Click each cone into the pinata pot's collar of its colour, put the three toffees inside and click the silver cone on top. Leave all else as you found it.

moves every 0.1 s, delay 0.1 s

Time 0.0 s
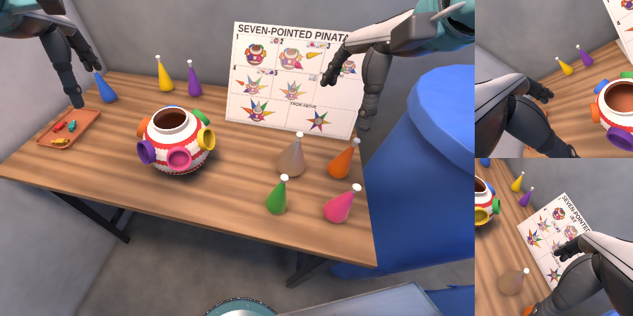C552 R544551321500600500481500598096t515488623i521606624m504606625e614536293 L432552334500600500520500402096t515512623i521394624m504394625e384532268

hold
R500497500 L500497500e501503501
R500490499e498494500 L500489499e505503503
R500481498e496489499 L501480499e509499504
R500475499501500500500e496483498 L501474499501500500500e511494503
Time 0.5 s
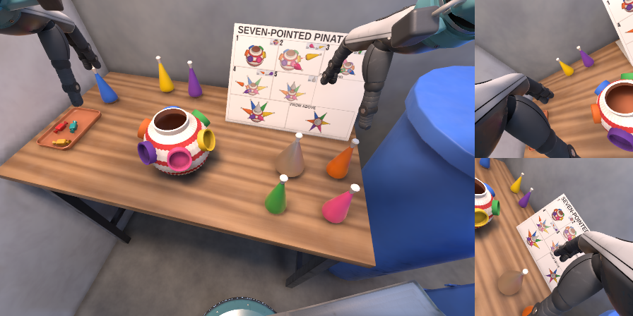C552 R543551322500600500481500598096t515488623i521606624m504606625e613537294 L432551335500600500519500402096t515512623i521394624m504394625e385535269

R500473500e497480498 L500473499e511491502
R500475500500500500500e497480497 L499476500e511490502
R500479501e498481496 L500481501e511491502
R500486501e501483494 L500487501e510494500
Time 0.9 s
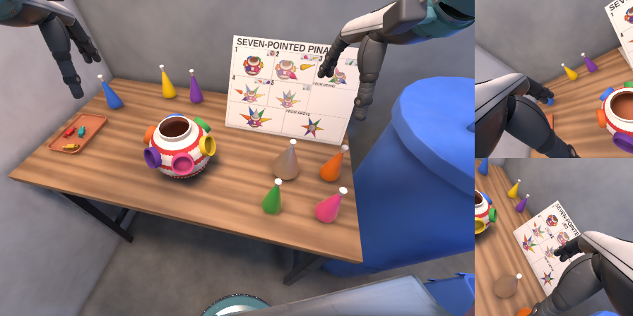C552 R543550325500600501481499598096t515488623i521606624m504606625e611540297 L431550339500600501519501402096t515512623i521394624m504394625e389542274

R500494501 L500494501499500500500e509501502
L500500501e506504503
hold
R500499501500500500500
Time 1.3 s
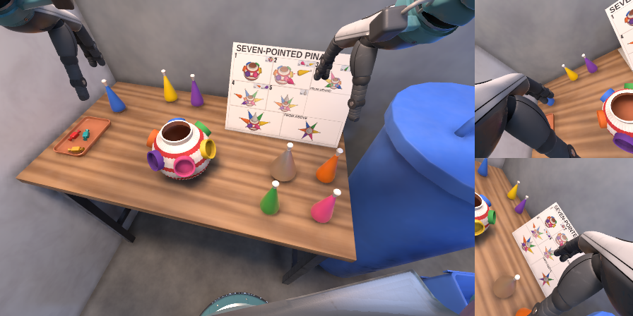C552 R542552327500600500481499598096t515488623i521606624m504606625e611540297 L430552341500600500519500402096t515512623i521394624m504394625e392546276

hold
R499500500t500502501i500498501m500498500 L501499499t500498501i500502501m500502500
R493503509500500496500t500505501i500495501m500495500e490494509 L504504495500503503500t500496501i500505501m500505500e497498497
R485507521500501491500t500504501m500495500e480488518 L509510489500507505500m500505500e493496494
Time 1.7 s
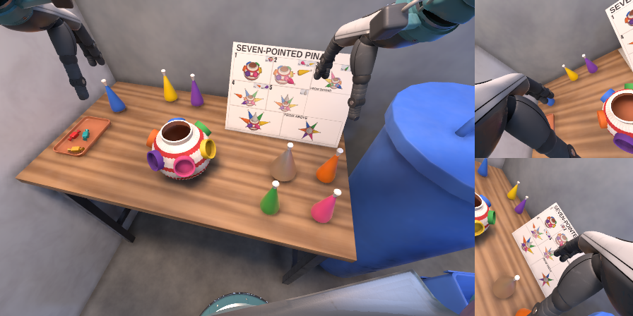C552 R542552328500600500480500598096t515489623i521604625m504605625e610540298 L431552341500600500519500402096t515511623i521396625m504395625e392546277

R477511531500501487500t500505501i500495500m500495500e469481524 L512515484499511507500t500495501i500505500m500505500e489493491
R472514537501501484500t500504501i500498500m500499500e462476526 L515518480499514508500t500495501i500502500m500501500e489496491
R471515541501502482500t500510501i500495501m500498500e456472525 L517520477500515509500t500489502i500506501m500503500e493502493
R471516542501502482500t500501500i500499500m500499500e452471521 L518521476500515509500t500499500i500501500m500501500
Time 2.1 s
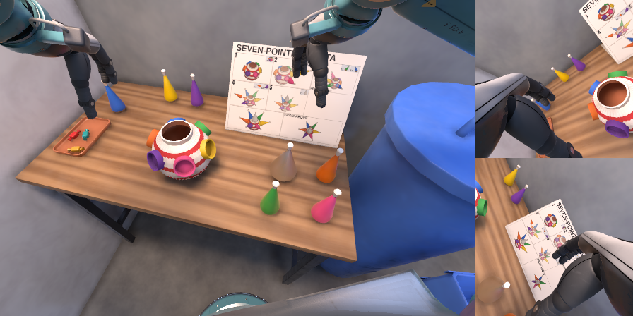C552 R533557341521598500483504598089t515495625i521598625m504600625e599532307 L436559333488599501502501400089t515505625i521402625m504400625e388544273

R470516543501502482500t500504501i500496501m500497500e448471517 L518521477501515509500t500496501i500504501m500503500
R470516543502502482500t500496499i500502499m500499500e443478514 L518521477501516509500t500504499i500498500m500501500
R471515542502502482500e437490512 L517520477501515508500
R472515540501502483500 L516519478502514508500i500497499
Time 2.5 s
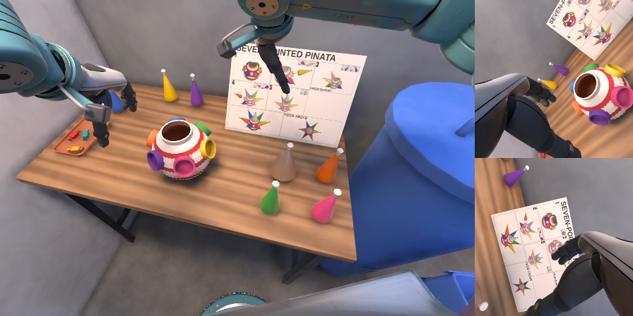C552 R522563360546589499488508599085t515498625i521596626m504598625e576522315 L443568323475597507479501402084t515502625i521404626m504402625e387548272

R476514534501501486500i500501500 L514517481502512507500
R481511526502500490500 L511513486501509505500
R489506514501500494500 L506507492500505502500
R496503505 L502502497500502501500
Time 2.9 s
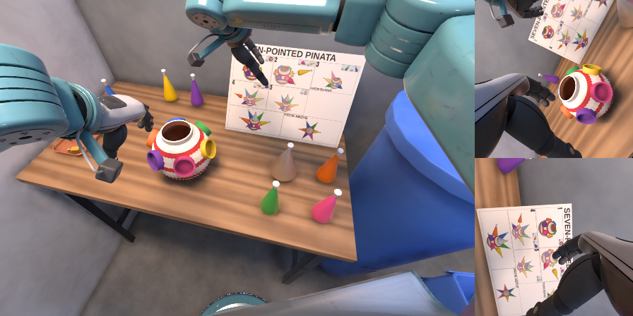C552 R513568372562578498492509599088t515495624i521598625m504598625e552523317 L448574316468594513464501407088t515504625i521402625m504402625e387551271

hold
hold
hold
B501501494
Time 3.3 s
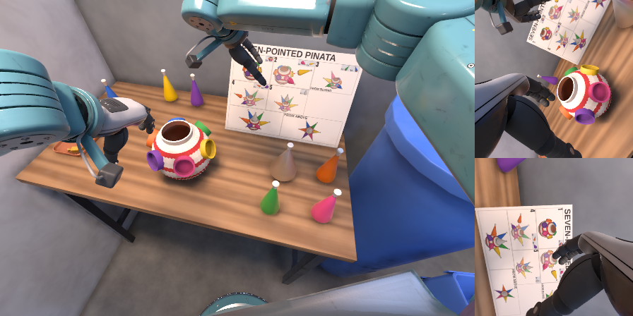C552 R513568373563578498492509599088t515495624i521598625m504598625e550523317 L448574316468594514463501407088t515504625i521401625m504402625e387551271

R500500500 B502504483
B504508470
B506510458
B508513447
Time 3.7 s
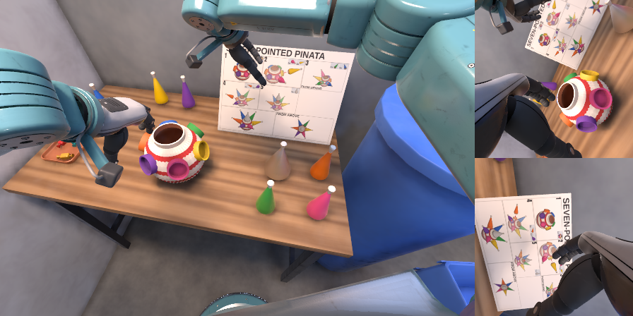C552 R513568373563578498492509599088t515495624i521598625m504598625e550523317 L448574316468594514463501407088t515505625i521401625m504402625e387551271

B509515438
B510516432
B510517427
B511517425
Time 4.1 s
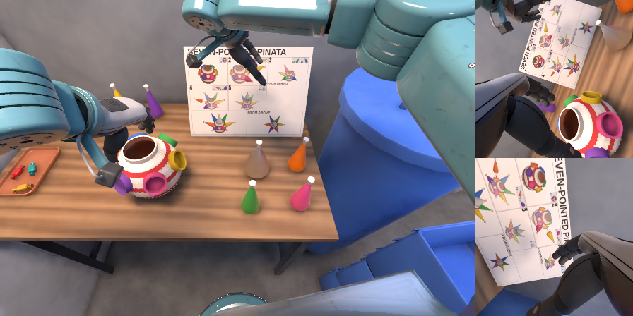C552 R513568373563578498492509599088t515495624i521598625m504598625e548523318 L448574316468594514463501407088t515505625i521401625m504402625e387551267

B511517425
B510517428
B509516432
B509514440
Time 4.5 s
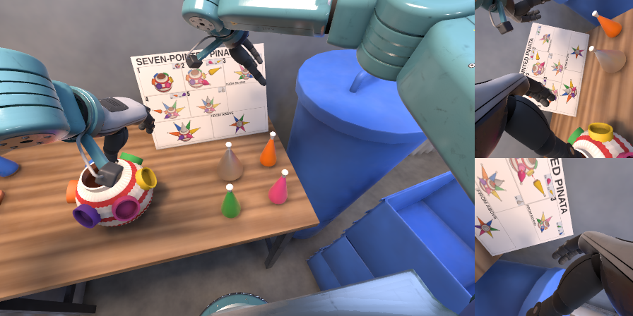C552 R513568373563578498492509599088t515495624i521598625m504598625e548523317 L448574316468594513463501407088t515505625i521401625m504402625e387551268

B508512449
B506510459
B503507471
B502504484
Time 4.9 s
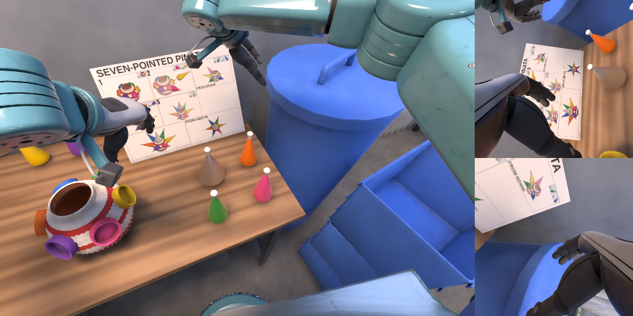C552 R513568373563578498492509599088t515495624i521598625m504598625e549523317 L448574316468594513463501407088t515504625i521401625m504402625e387551269

hold
hold
L500500500
hold
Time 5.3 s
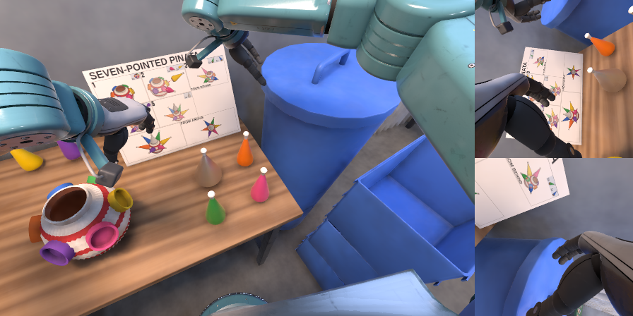C552 R513568373563578498492509599088t515495624i521598625m504598625e550523316 L448574316468594514463501407088t515505625i521401625m504402625e387551271

hold
hold
L510505505500504501500
L522510511501508502500
L533514517502511504500
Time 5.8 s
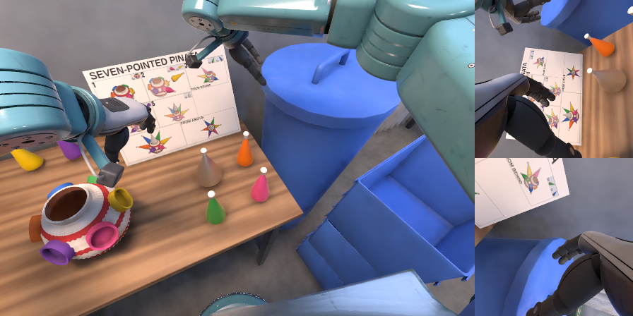C552 R513568373563578498492509599088t515495624i521598625m504598625e550523317 L450575317468594514461501408088t515505625i521401625m504402625e388552272

L538516520502514504500
L541518521502515504500
L541519521503515504500
L542519521504516504500
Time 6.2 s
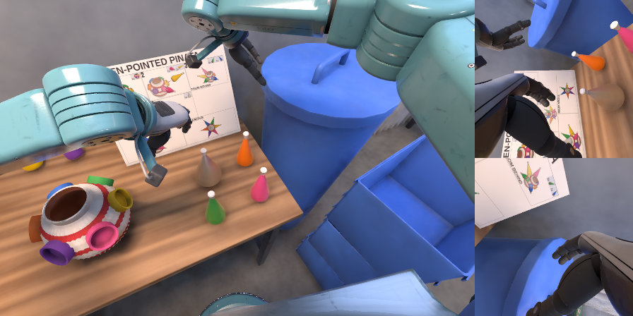C552 R513568373563578498492509599088t515495624i521598625m504598625e550523317 L465581325466591523445500417088t515505625i521401625m504402625e399555280

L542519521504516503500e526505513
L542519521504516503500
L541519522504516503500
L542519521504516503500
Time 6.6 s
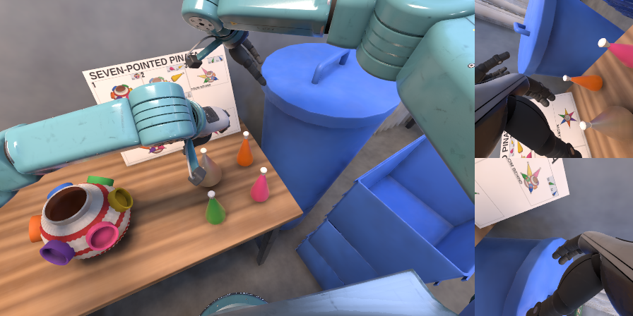C552 R513568373563578498492509599088t515495624i521598625m504598625e550523317 L483589335467588535428500431088t515505625i521401625m504402625e411557286

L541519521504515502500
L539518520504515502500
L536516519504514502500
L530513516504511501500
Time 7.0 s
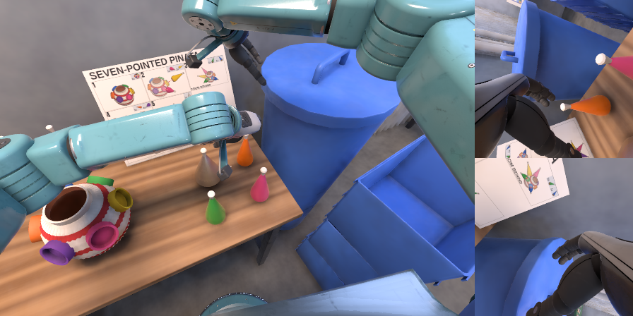C552 R513568373563578498492509599088t515495624i521598625m504598625e550523317 L500597344472584546414499449088t515505625i521401625m504402625e424560289

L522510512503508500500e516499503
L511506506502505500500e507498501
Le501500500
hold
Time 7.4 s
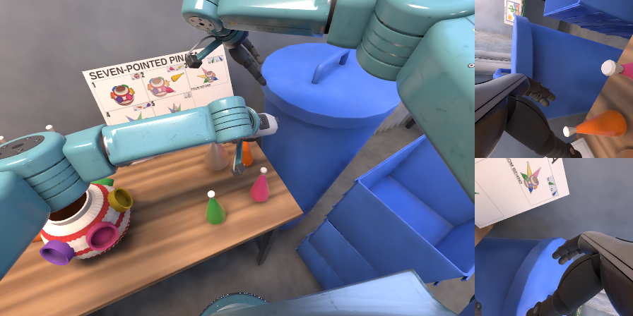C552 R513568373563578498492509599088t515495624i521598625m504598625e550523316 L510601349476582552409500459088t515505625i521401625m504402625e431560291

hold
L499513504t500498500i500504500m500503500
L497528507t500496500i500506500m500505500
L496539509t500496500i500506500m500505500
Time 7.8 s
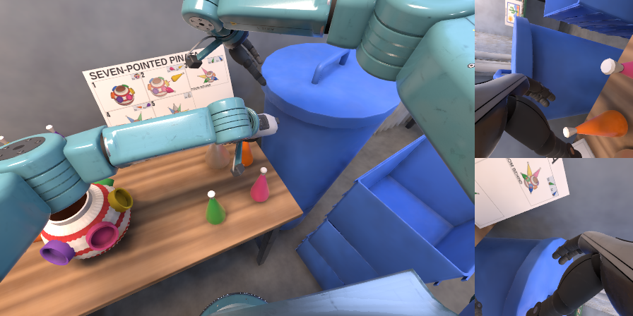C552 R513568373563578498492509599088t515495624i521598625m504598625e550523317 L510603350477582553408500460086t515504625i521403625m504403625e431561290

L495541511500501499500t500496500i500506500m500505500
L495540511t500496500i500506500m500505500
L495537510t500496500i500506500m500505500
L496530508500500500500t500497500i500506500m500505500
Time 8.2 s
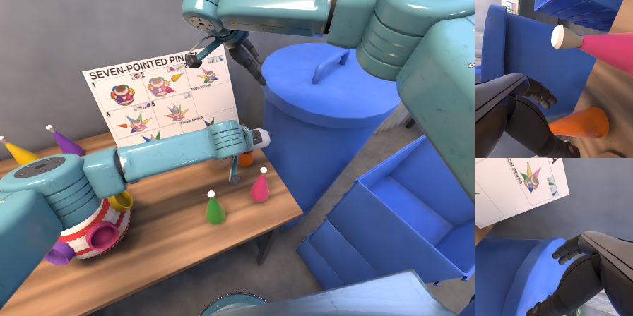C552 R513568373563578498492509599088t515495624i521598625m504598625e550523317 L508620354478582553408500460073t515499625i521411625m504409625e433569287

L498522506t500497500i500506500m500505500
L499512503t500497500i500505500m500505500
Lt500497500i500505500m500505500
Lt500496500i500505500m500505500
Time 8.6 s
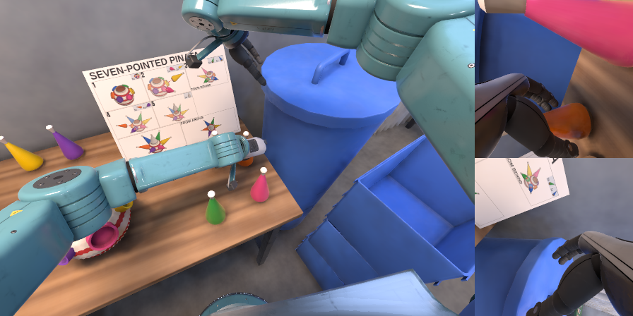C552 R513568373563578498492509599088t515495624i521598625m504598625e550523317 L507630357478582553408500461063t515495625i521418625m504416625e436573286

Li500505500m500505500
Lt500496500i500505500m500505500
Lt500496500i500505500m500505500
Lt500496500i500505500m500505500
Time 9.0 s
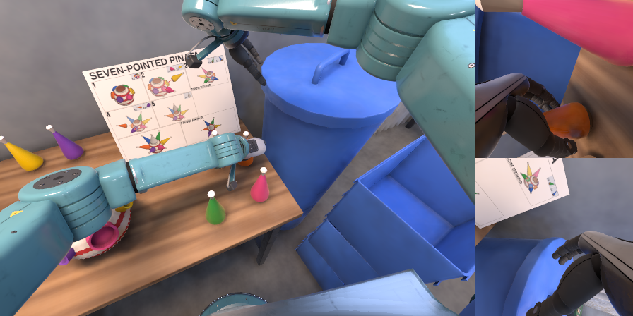C552 R513568373563578498492509599088t515495624i521598625m504598625e550523317 L507630357478582553408500461051t515490625i521425625m504423625e436573286

Lt500495500i500505500m500505500
Lt500495500i500505500m500505500
Lt499500500i500499500m500505500
Li500499500m500505500
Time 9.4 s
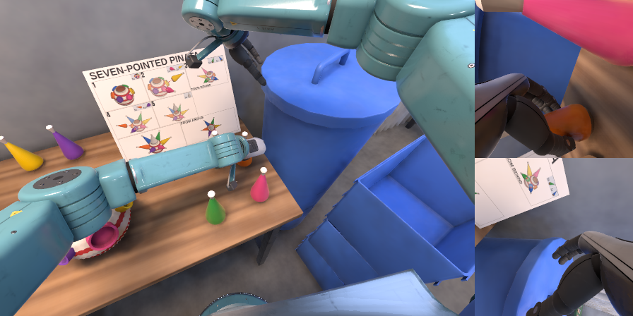C552 R513568373563578498492509599088t515495624i521598625m504598625e550523317 L507630357478582553408500460043t515487625i521429626m504428625e436573286

Lm500505500
Lm500505500
Lt501494499i500503499m500501499
Lt501483498i500509498m500503498
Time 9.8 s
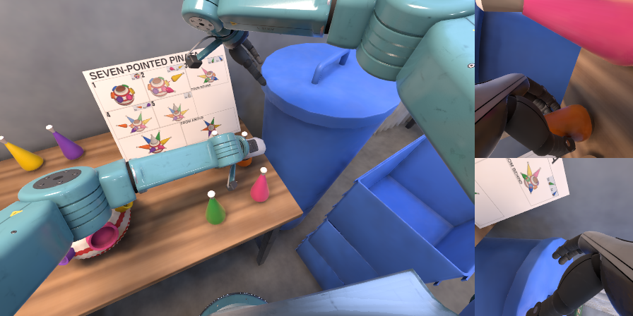C552 R513568373563578498492509599088t515495624i521598625m504598625e550523317 L507630357478582553408500460043t515488625i521428626m504434626e436573286

Lt502478496i500512497m500505497
L500498500m500506498
R500500502 L500491500t501481497i499513497m500508498
R500501504 L500482500e494489505
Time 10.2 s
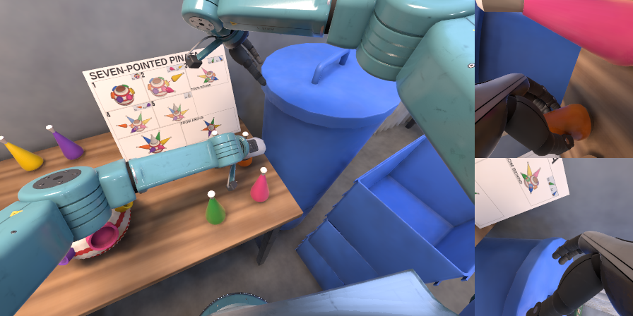C552 R513568373563578498492509599088t515495624i521598625m504598625e550523317 L507629357478582553408500460038t515484624i521430625m504433625e435573286

R499501504 L499471497499500497500e486485506
L496463493498500493500t501481497
R500500500501499500500 L493465487498501488500t501479496
R500499499 L491471483498501485500t501476495i500514496m500508497
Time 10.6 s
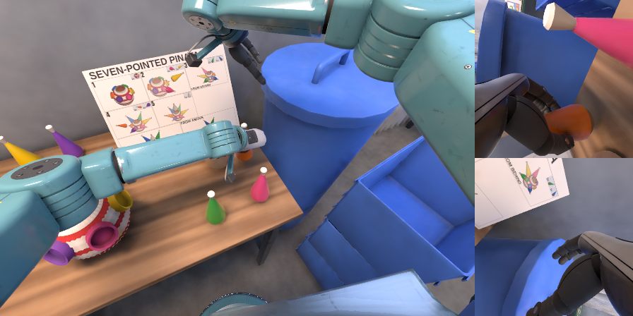C552 R513568374563578498492509599088t515495624i521598625m504598625e549524316 L506618355482584552408504460037t515485624i521431625m504434625e430568287

R500500500500500500500 L490475482499501483500t501474495i500516496m500509497
R500500500 L490476483499500482500t502473494i500517496
L490477483500499482500
L491477482500499482500
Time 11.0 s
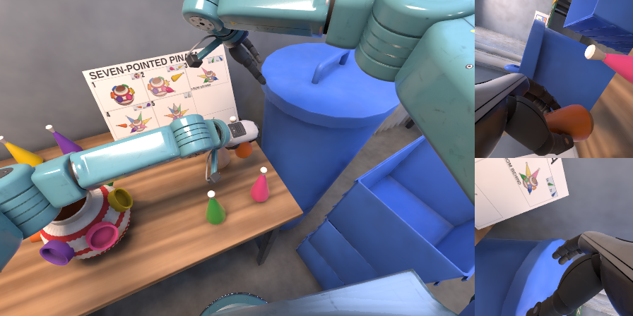C552 R513568374563578499491508599088t515495624i521598625m504598625e549523316 L502605347505586550412528461037t514484624i521431625m504434625e412571281

L491478482501499482500
L491479483502498482500
L491479483502498483500
L492479483503498483500
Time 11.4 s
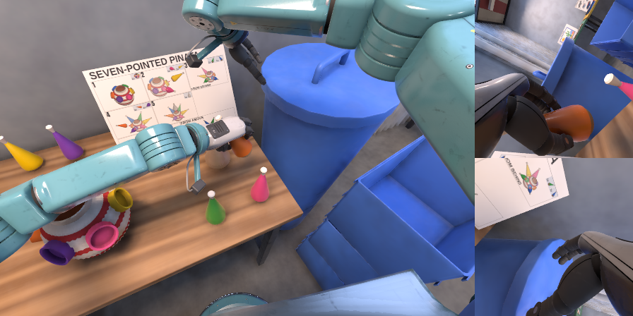C552 R513568374563578499491508599088t515495624i521598625m504598625e549523317 L500597340524582552422548460036t514484624i522431625m504434625e405576273

L492480483503497483500
L492481483504496483500
L492481483504496484500
L493482484504496485500
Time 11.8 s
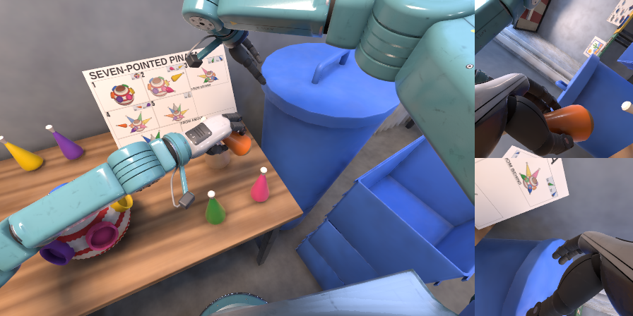C552 R513568374563578499491508599088t515495624i521598625m504598625e549523317 L497587333541571557438568460036t514484624i522431625m504434625e400585262

L495485487504496487500
L496489491503496490500
L498494496502498495500
Lt502480496i499512496m501507497
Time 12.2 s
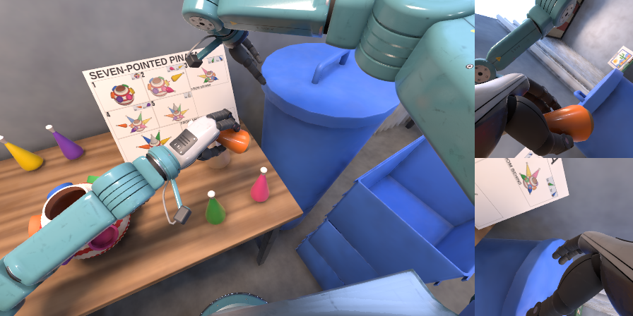C552 R513568374563578499491508599088t515495624i521598625m504598625e549523317 L495580328550560563455580460036t514484624i522431625m504434625e402594250

Lt502481497
L500501500i499512497
B500500501
B501502506
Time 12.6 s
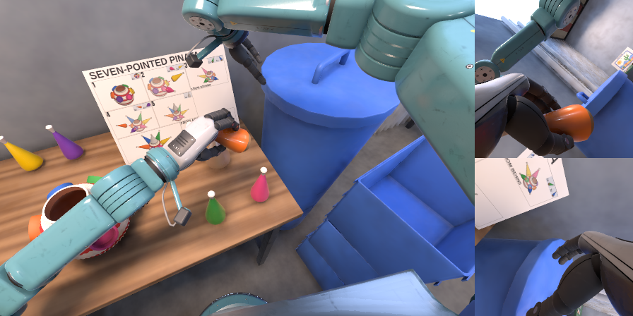C552 R513568374563578499491508599088t515495624i521598625m504598625e549523316 L494580328551558563456581461037t515485624i521431625m504434625e403595249

B503507515
B505512527
B506517538
B508521548
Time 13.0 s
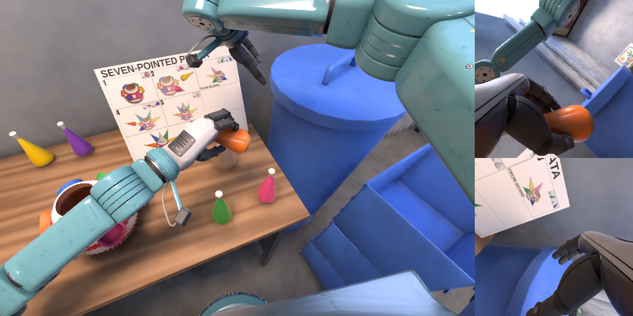C552 R513568374563578499491508599088t515495624i521598625m504598625e549523316 L494580327550559563456581461037t515485624i521431625m504434625e402595249

B509525556
B511529564
B511531570
B512533574
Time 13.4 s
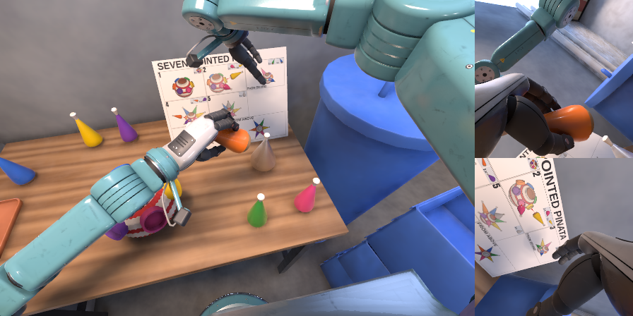C552 R513568374563578499491509599088t515495624i521598625m504598625e549523316 L494580327551559563456581461037t515485624i521431625m504434625e402595249

B512534576
B512535577
B512535577
B511534576
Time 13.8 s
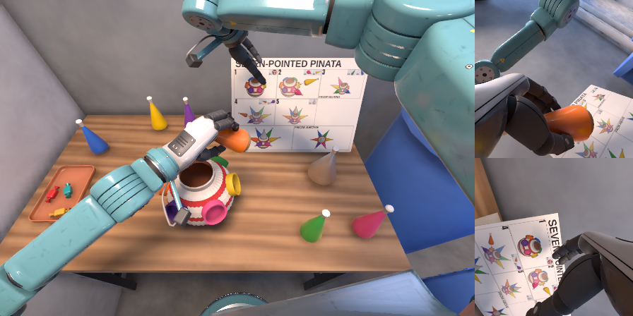C552 R513568374563578499491509599088t515495624i521598625m504598625e549523316 L494580327551559563456581461037t515485624i521431625m504434625e402595249

B511532572
B510529566
B510526559
B509522550
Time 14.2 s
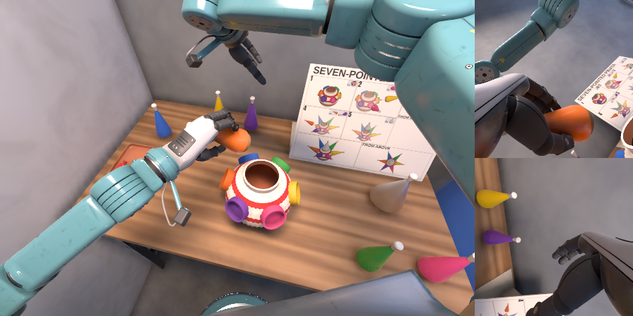C552 R513568374563578499491509599088t515495624i521598625m504598625e549523316 L494580327551558563456581461037t515485624i521431625m504434625e403595249

B507518541
B505514531
Lm500506498 B503509521
B502504510
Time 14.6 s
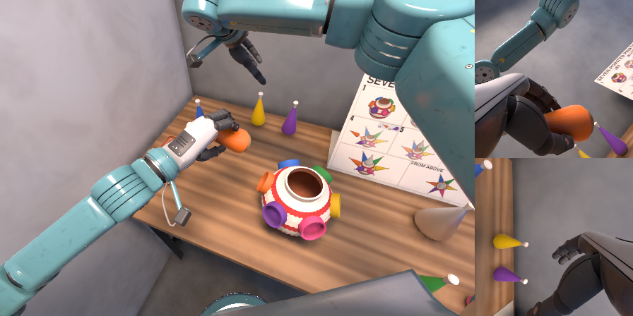C552 R513568374563578499491509599088t515495624i521598625m504598625e549523316 L494580327551558563456581461037t515485624i521431625m504434625e403595249

hold
hold
hold
hold
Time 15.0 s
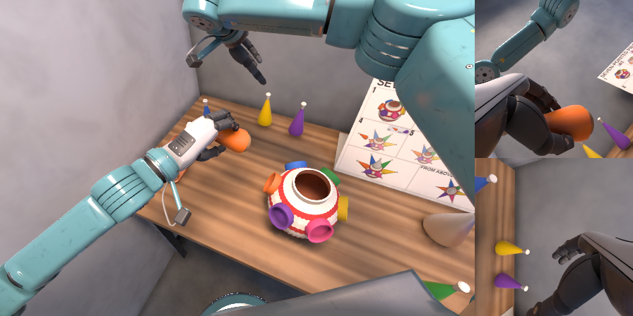C552 R513568374563578499491508599088t515495624i521598625m504598625e549523316 L494580327551559563456581461037t515485624i521431625m504434625e402595249

hold
hold
R501508505501496499500
R502517511501492499500
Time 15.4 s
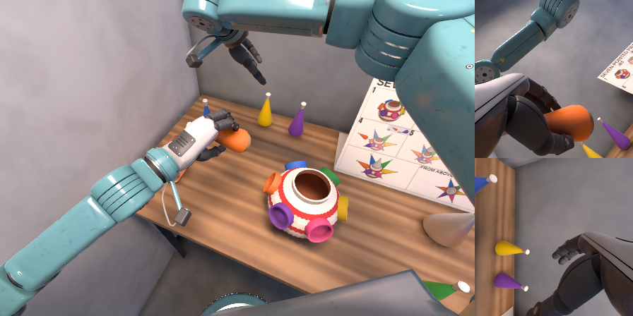C552 R513568374563578499491508599088t515495624i521598625m504598625e549523316 L494580327551559563456581461037t515485624i521431625m504434625e402595249

R503525516502489498500
R504529519503486498500
R504532521503484498500
R505533522503484498500
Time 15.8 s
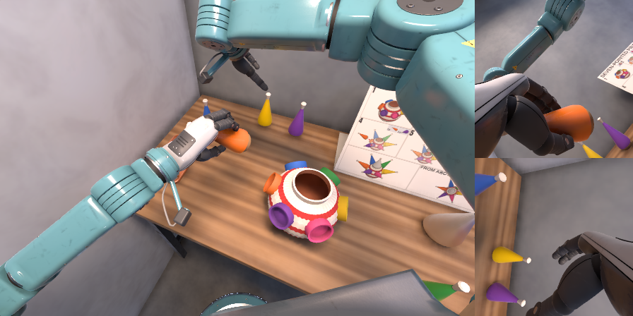C552 R514577381564576511476506597088t515495624i521598625m504598625e552528317 L494580327551559563456581461037t515485624i521431625m504434625e402595249

R505533521504484498500
R505533521504484499500
R504532520503485499500
R505528519503487499500
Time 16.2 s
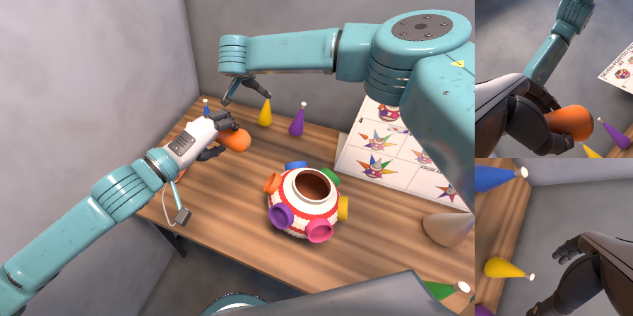C552 R516593392561573531452502588088t515495624i521598625m504598625e558537318 L494580328551559563456581461037t515485624i521431625m504434625e402595249

R503522515503489499500
R503517511502492500500
R502509506501495500500
hold
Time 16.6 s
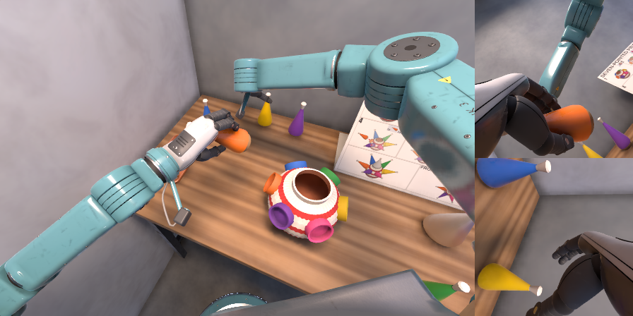C552 R517601398557571541441501581088t515495624i521598625m504598625e559541318 L494580328551559563456581461037t515485624i521431625m504434625e402595249

hold
hold
R504513503t500506500i500495500m500495500
R508527507501500501500
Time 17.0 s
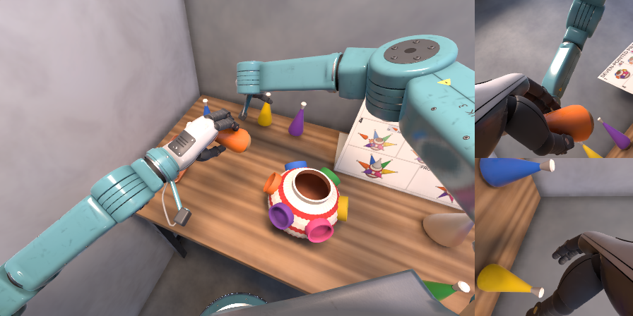C552 R517602398557571542440501580088t515495624i521598625m504598625e560541318 L494580328551558563456581461037t515485624i521431625m504434625e402595249

R511537509t500505500i500495500m500495500
R513539510t500505500i500495500m500495500
R513539510t500505500i500495500m500495500
R511537509t500505500i500495500m500495500
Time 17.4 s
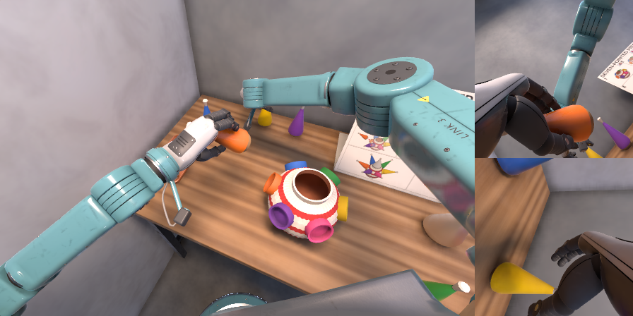C552 R522616402556571543440500580075t515502624i521591625m504592625e558550317 L494580327551559563456581461037t515485624i521431625m504434625e402595249

R509530507t500505500i500495500m500495500
R507521505t500505500i500495500m500495500
R503510503t500505500i500495500m500495500
R501503501t500504500i500495500m500495500
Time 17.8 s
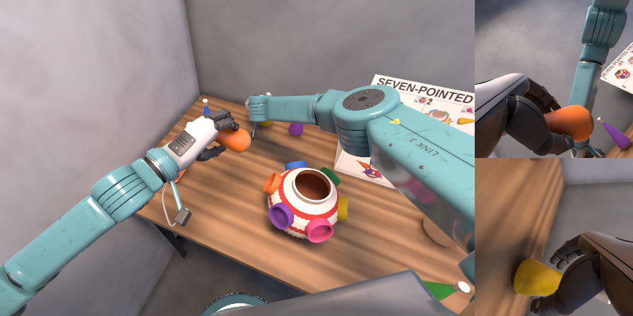C552 R526629405556571543440500580062t515508624i521585625m504586625e553559315 L494580327551559563456581461037t515485624i521431625m504434625e402595249

R500501500500501500500t500504500i500495500m500495500
Rt500504500i500495500m500495500
Rt500504500i500495500m500495500
Rt500504500i500495500m500495500
